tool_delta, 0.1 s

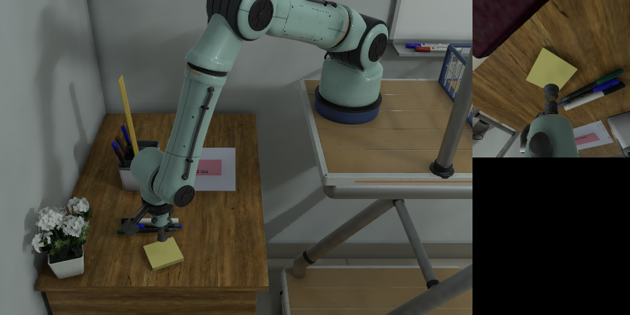R -165 816 808, 0 100 0, -94 0 34, 40. Camera 868, 0 59 81, 100 -1 0

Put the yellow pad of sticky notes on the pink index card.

R504499503500500500500
